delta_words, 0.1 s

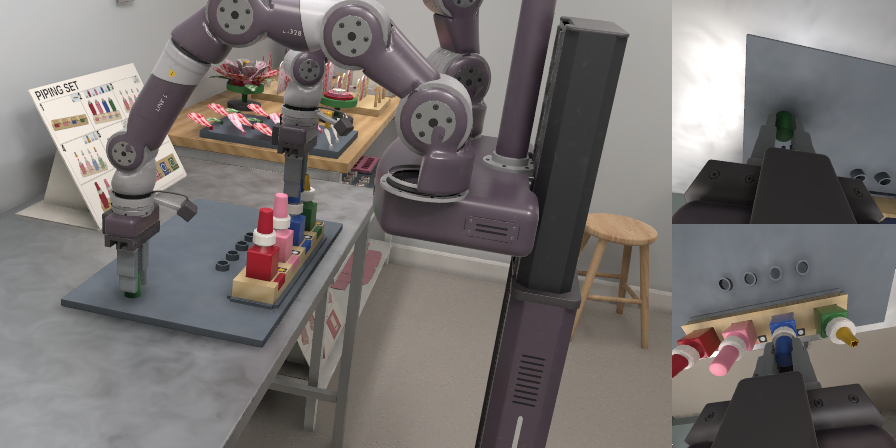R -34 438 1359, 0 100 0, 23 0 97, 24. L -277 554 1145, 1 100 0, 23 -1 97, 23. Base. Camera 596, 3 35 94, 100 -10 0

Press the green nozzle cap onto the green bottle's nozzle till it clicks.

R down 8 away 1 close 10 L right 0 close 10 B500500500
